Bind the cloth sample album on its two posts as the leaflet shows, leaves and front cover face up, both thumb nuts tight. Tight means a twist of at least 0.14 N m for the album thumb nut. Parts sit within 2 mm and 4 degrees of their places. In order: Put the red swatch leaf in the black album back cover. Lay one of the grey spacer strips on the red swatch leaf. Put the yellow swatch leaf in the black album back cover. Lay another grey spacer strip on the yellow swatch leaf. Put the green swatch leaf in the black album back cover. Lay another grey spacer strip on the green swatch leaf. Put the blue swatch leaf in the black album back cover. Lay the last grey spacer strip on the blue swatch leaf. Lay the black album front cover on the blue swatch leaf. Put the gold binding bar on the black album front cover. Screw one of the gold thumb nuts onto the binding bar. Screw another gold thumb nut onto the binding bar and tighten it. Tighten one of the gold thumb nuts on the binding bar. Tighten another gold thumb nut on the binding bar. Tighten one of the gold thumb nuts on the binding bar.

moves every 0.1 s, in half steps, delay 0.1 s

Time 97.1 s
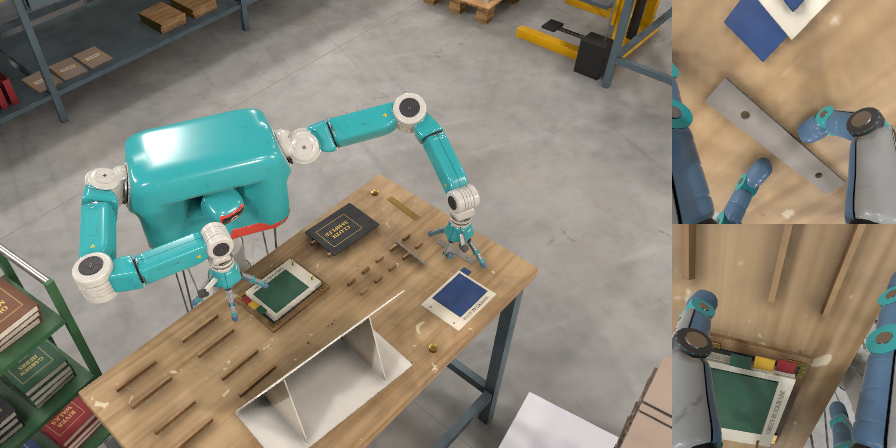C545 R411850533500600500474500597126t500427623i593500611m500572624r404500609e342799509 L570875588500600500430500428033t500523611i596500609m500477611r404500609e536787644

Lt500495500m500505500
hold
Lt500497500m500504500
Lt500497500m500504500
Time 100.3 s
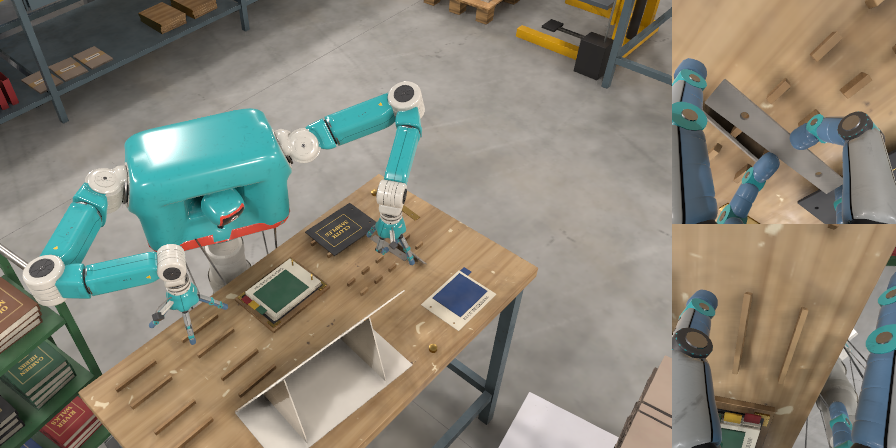C545 R385851517500600501474500597126t500427623i593500611m500572624r404500609e313799509 L517859579500600500430500429017t500516611i579500620m500485611r421500620e535781645

L396486479e516542428
L394486481e513550417
L394486481
L396486481500500500500
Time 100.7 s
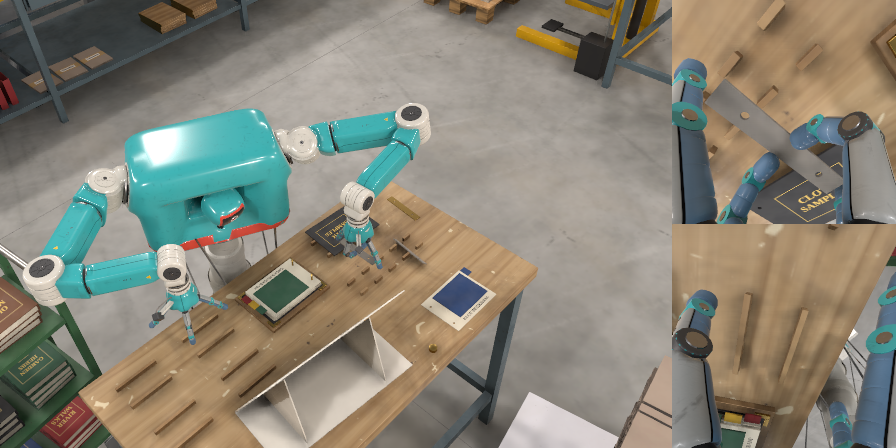C545 R385851517500600500474500597126t500427623i594500611m500572624r404500609e313799509 L494856574500600501429500430017t500516611i579500620m500485611r421500620e538790630

L398486480500502500500e482576377
L400488482e466606376
L406492486e450590382
L427502490e457540411
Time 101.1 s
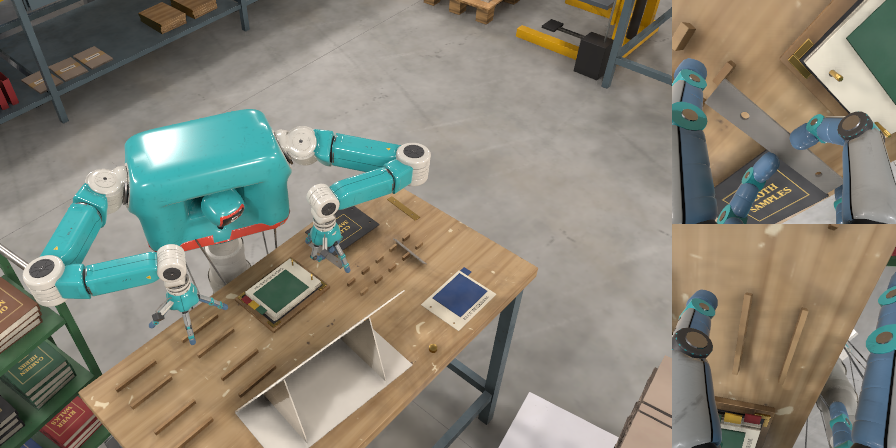C545 R385851517500600501474500597126t500427623i594500611m500572624r404500609e313799509 L472854570499600501428500430017t500516611i579500620m500485611r421500620e535808605

L449510492e471504442
L474510496
L492506501
L500502502
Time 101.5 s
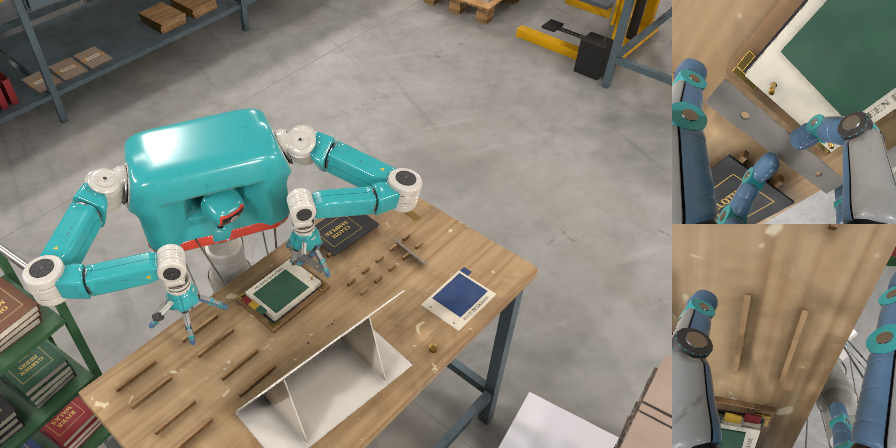C545 R385851517500600500474500597126t500427623i594500611m500572624r404500609e313799509 L460856568499600501429500430017t500516611i579500620m500485611r421500620e528813591

hold
hold
L488502495500500498500
L477508490
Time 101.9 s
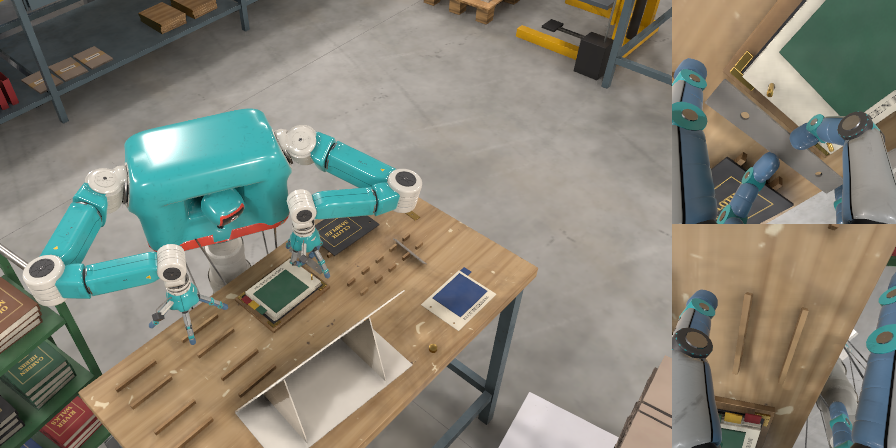C545 R385851517500600501474500597126t500427623i594500611m500572624r404500609e313799509 L460856568499600501429500430017t500516611i579500620m500485611r421500620e528813592

Ri503500497 L479512490502498498500
L488512495
L496510498500500500500
L498506502
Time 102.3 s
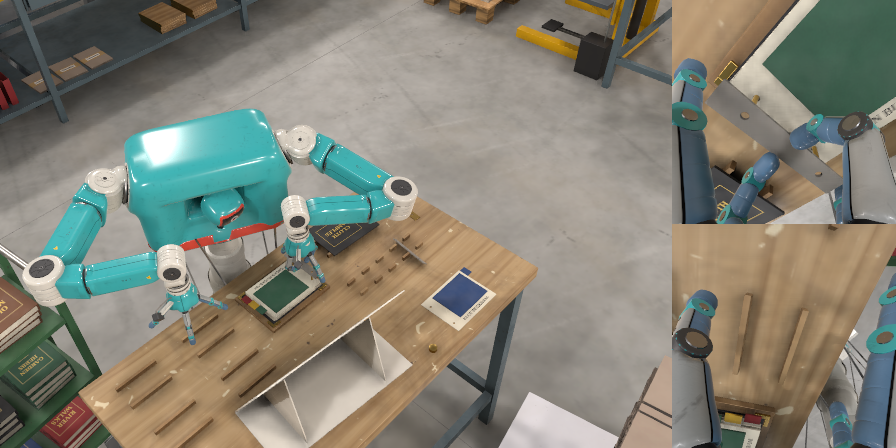C545 R385851517500600501474500597126t500427623i594500611m500572624r404500609e313799509 L456859566500600502429502429017t500516611i579500620m500485611r421500620e525816587

L500506502
L500506502
L500510502
L498510500
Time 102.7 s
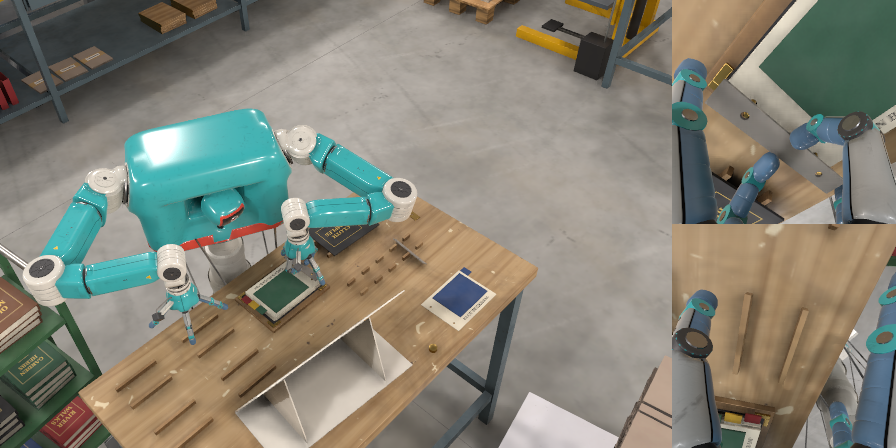C545 R385851517500600501474500597126t500427623i594500611m500572624r404500609e313799509 L456861566500600502429501430017t500516611i579500620m500485611r421500620e525818587

L498508500
L500506502
Lt500498500i498500501r501500500
hold
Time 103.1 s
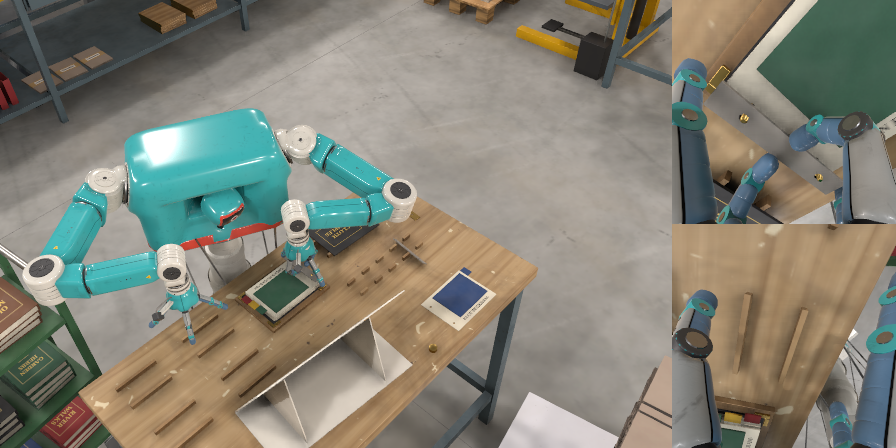C545 R385851517500600500474500597126t500427623i594500611m500572624r404500609e313799509 L456863566500600501429501430017t500515609i579500620m500484610r421500620e524818588

hold
L500500502m500507497r501500500
L500494502
hold
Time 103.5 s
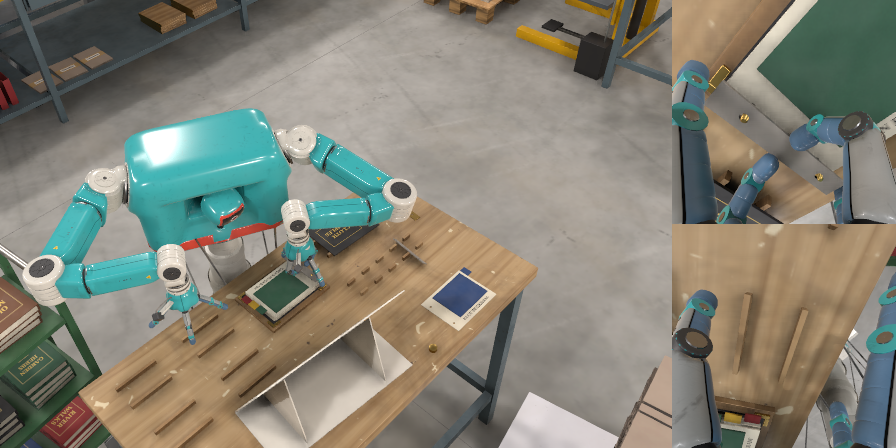C545 R385851517500600500474500597126t500427623i594500611m500572624r404500609e313799509 L456863566500600502429501430017t500515610i578500621m500485610r422500621e524818588

L498494500
hold
L500496500
Lt500496497m500505497
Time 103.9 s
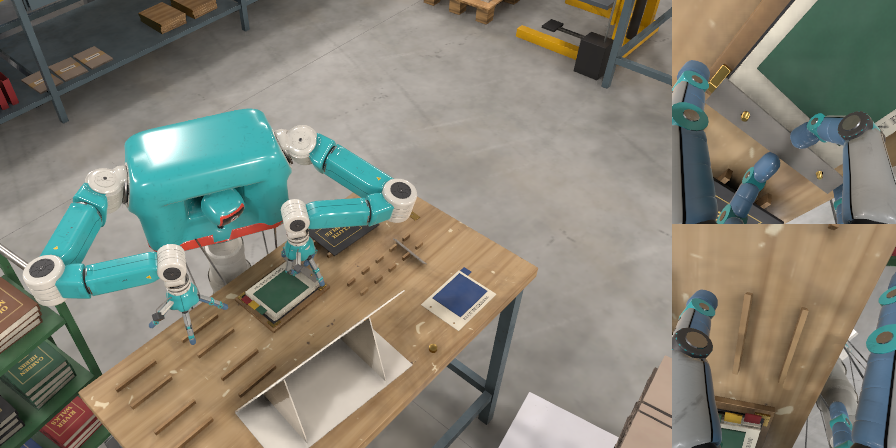C545 R385851517500600501474500597126t500427623i594500611m500572624r404500609e313799509 L456862566500600502429501430017t500516611i578500621m500486610r423500621e524818587

L500498502
L500500502
hold
L500500502
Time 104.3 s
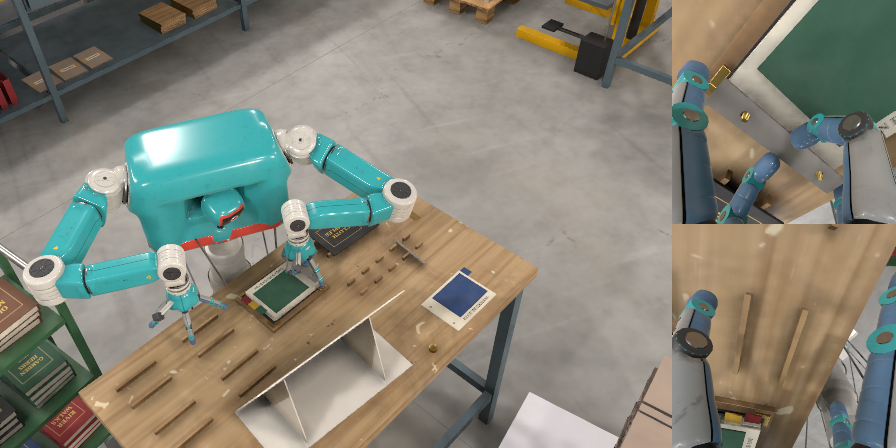C545 R385851517500600500474500597126t500427623i594500611m500572624r404500609e313799509 L456863566500600502429501430017t500516611i578500621m500486610r423500621e524818588

hold
L500502502
L500504502
L500506502
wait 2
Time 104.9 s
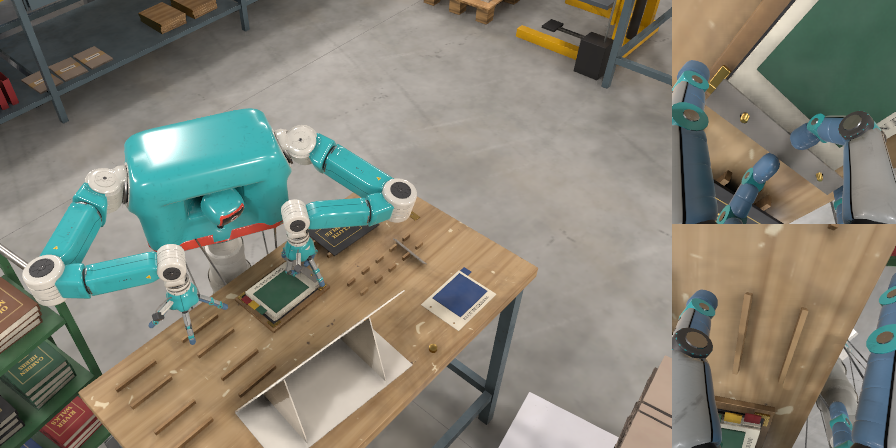C545 R385851517500600500474500597126t500427623i594500611m500572624r404500609e313799509 L456863566500600501429501430017t500516610i578500621m500485609r423500621e524818588

L500500502
L500492502
L504480504
L510468505
Ri503500497 L516466505
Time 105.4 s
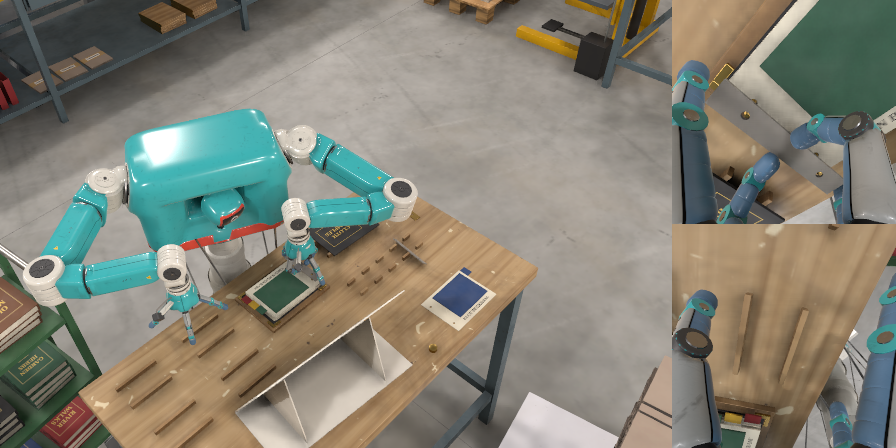C545 R385851517500600501474500597126t500427623i594500610m500572624r404500609e313799509 L457861566500600502429501430017t500516611i578500621m500486610r423500621e525818588

L520472504
L514482503
Lt500498500m500502500r501500501
hold
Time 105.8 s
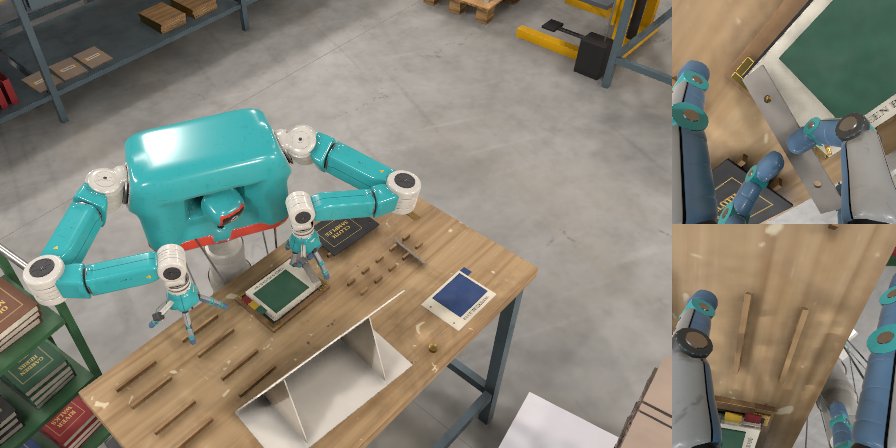C545 R385851517500600500474500597126t500427623i594500610m500572624r404500609e313799509 L460856567500600502429501430009t500513609i578500621m500490607r421500620e527813590

Lt500499500m500501500
Lt500498500m500502500
hold
Lm500502500
Lt500498500m500502500
hold
Lm500502500
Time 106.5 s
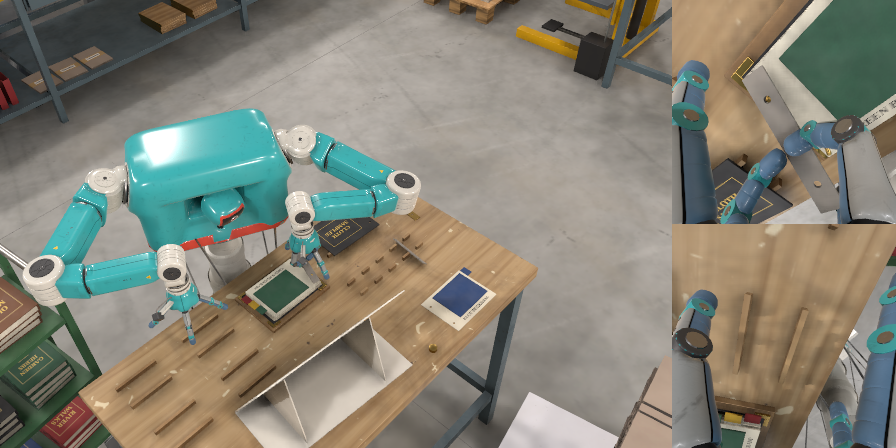C545 R385851517500600500474500597126t500427623i594500610m500572624r404500609e313799509 L460856567500600502429501430002t500509609i578500621m500493608r420500620e527813590

Lt500498500
Lm500502500
hold
Lt500498499m500502499
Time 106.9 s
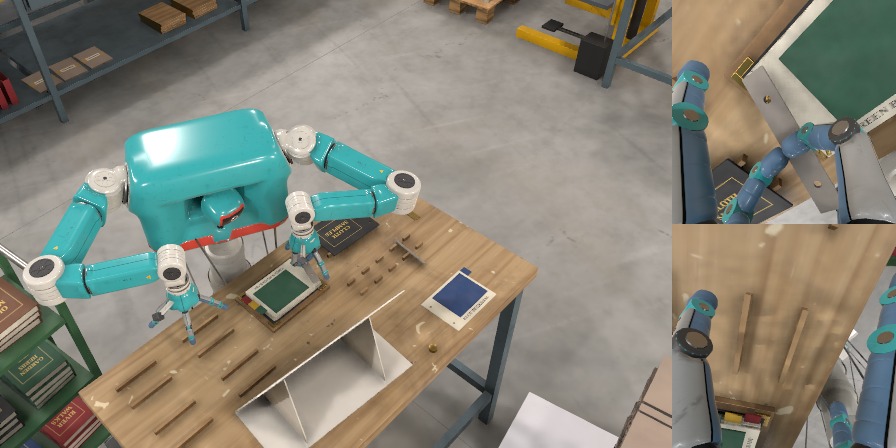C545 R385851517500600500474500597126t500427623i594500610m500572624r404500609e313799509 L460856567500600502429501430000t500507609i578500621m500495608r420500620e527813590

L498498498m500502499
L494500497m500502499
L492502495t500499500
L489502493
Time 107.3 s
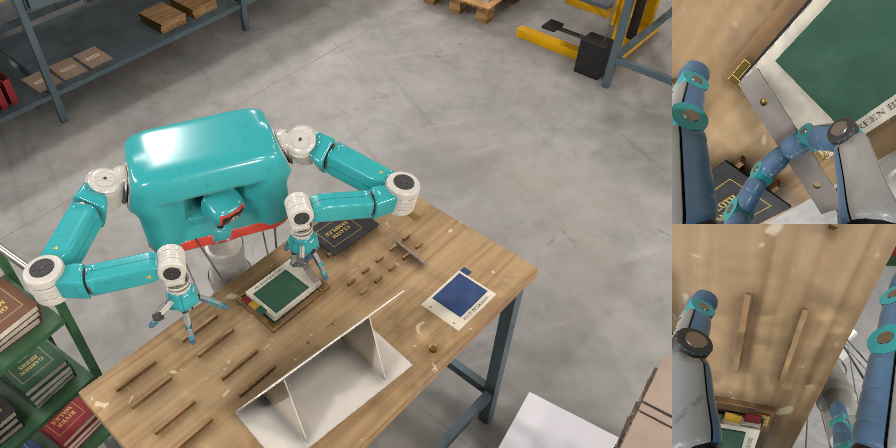C545 R385851517500600500474500597126t500427623i594500610m500572624r404500609e313799509 L459857566500600502429501430000t500507609i578500621m500496608r420500620e527814589

L489504493
L490506495t500498499m500502499
L492508497
L492506497
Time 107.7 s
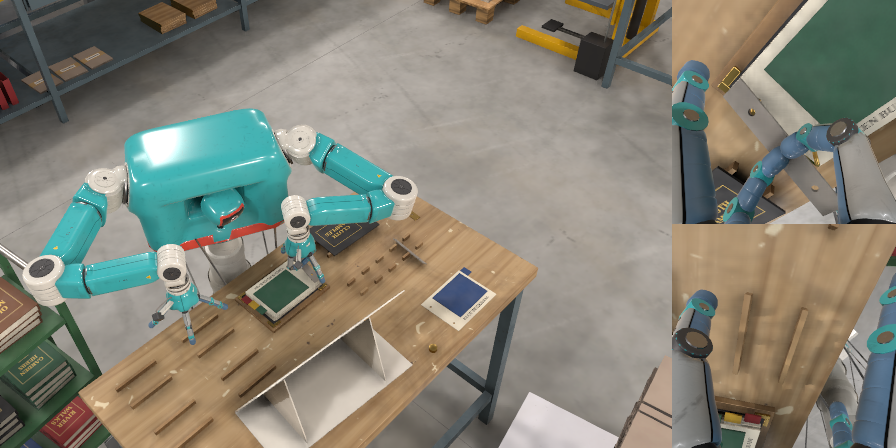C545 R385851517500600500474500597126t500427623i594500610m500572624r404500609e313799509 L456858565500600502429501430000t500506609i578500621m500496608r420500620e524816586

Lm500503499
hold
Ri503500497 Lt500499500m500502500
Lt500500501i503500498m500500501r499500500
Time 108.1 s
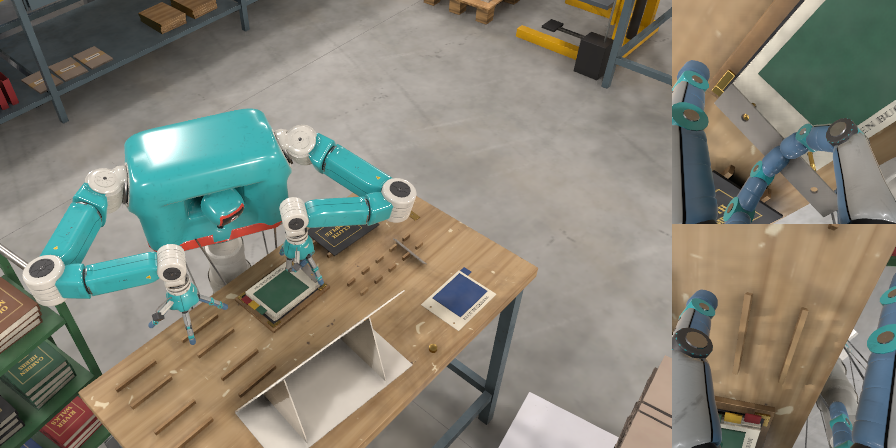C545 R385851517500600500474500597126t500427623i594500610m500572624r404500609e313799509 L455859564500600502429501430000t500506609i578500621m500496609r420500620e524816586

L500498500t500499500i504500498m500501500r498500499e502490500
Li504500497m500502499r498500499e508460497
Li504500498m500502499r498500498e510436495
Lt500498499r498500499e505428494
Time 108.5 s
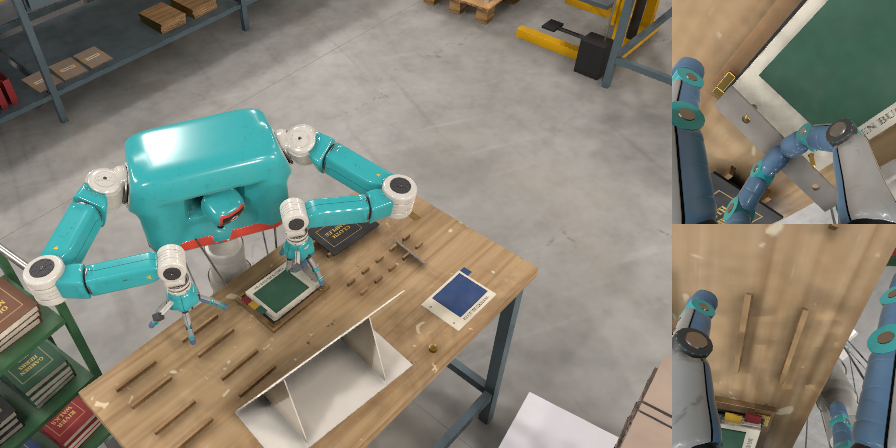C545 R385851517500600501474500597126t500427623i594500610m500572624r404500609e313799509 L456859564500600502429501430000t500506610i581500619m500496610r418500619e524813585

Li501500499m500503499r499500500e501428494
Lt500497499i498500501m500503498r501500501e498428494
Re500502500 Lt500497498i497500502m500504497r503500502e494430495
L500496502500498500500i497500502m500504497r502500501e494430497
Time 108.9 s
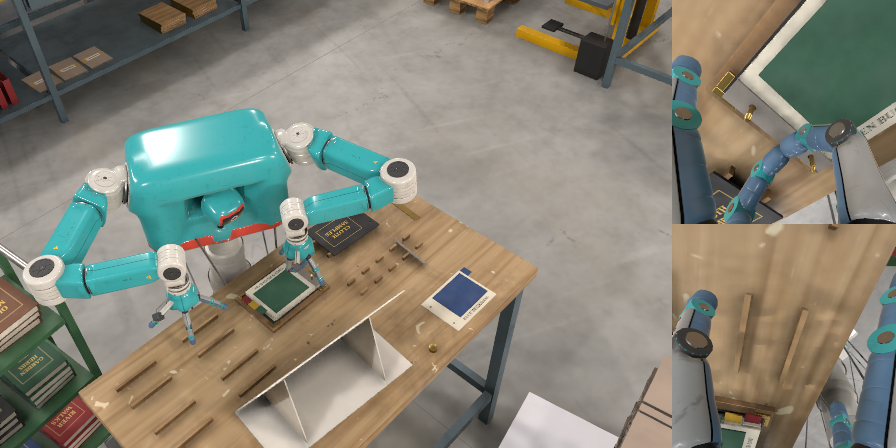C545 R385851517500600500474500597126t500427623i594500610m500572624r404500609e313799509 L456859564501600502429502430000t500506610i582500618m500496610r417500618e525797584

Lt500497498i496500502r502500501e488432495
L498494500i498500501r502500501e483434493
Li498500501r502500501e479432494
Lr502500501e475434494
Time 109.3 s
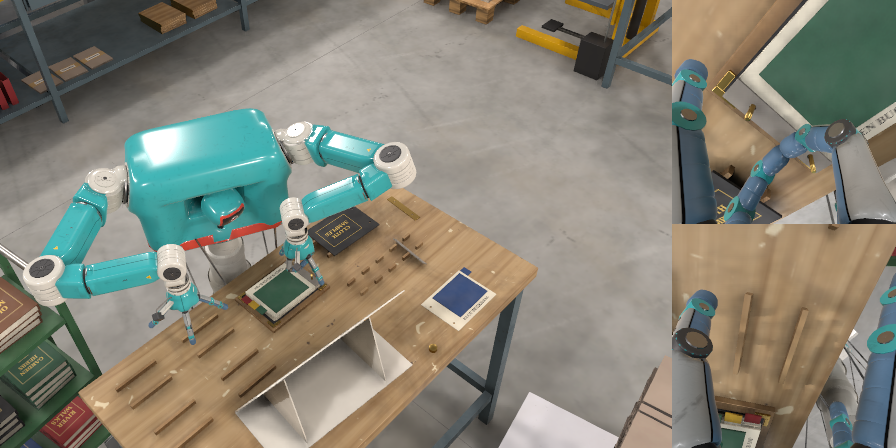C545 R385851517500600500474500597126t500427623i594500610m500572624r404500609e313799509 L456859564501600502429502430000t500506610i579500620m500496610r419500620e522783583

L498498502498500500500r502500501e480448496
L498498502494500497500i499500500r502500501e483472493
L498500504491500491500
L498502504489498489500
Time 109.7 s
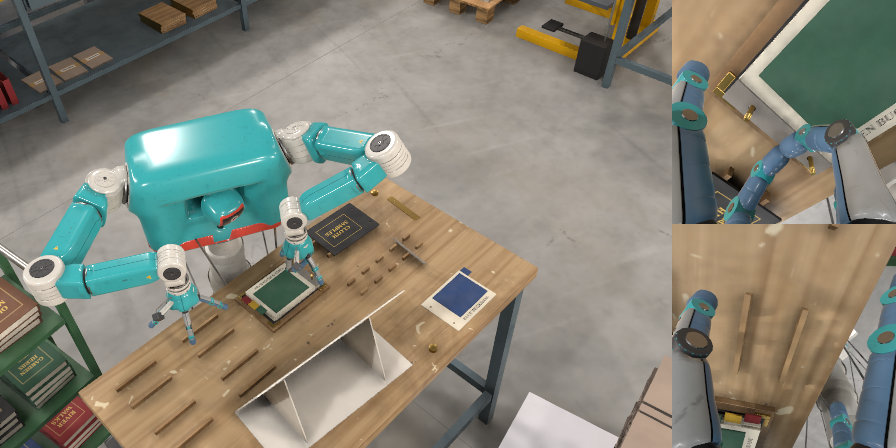C545 R385851517500600501474500597126t500427623i594500610m500572624r404500609e313800509 L456860564504600498429501430000t500506610i577500621m500496610r422500621e516772580

L494502502489500489500r501500500e466474475
L492502501487500489500e423420468
L486504501487500489500e364376463
L484506501489502493500e305356474
